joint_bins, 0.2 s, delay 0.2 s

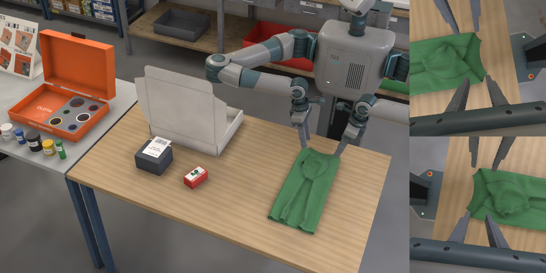R joints 94 36 -94 136 -92 74 9, 417 -66 864, 1 23 -97, 100 3 2, 40. L joints 98 37 -98 137 -90 70 8, 411 77 863, 0 -24 -97, -100 3 -1, 42. Torso joints 594. Base. Camera 1888 244 2183, -66 -36 -66, -45 89 -3

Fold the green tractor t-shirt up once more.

128 128 128 127 128 128 128 80 128 128 128 128 128 128 128 85 128 128 128 128
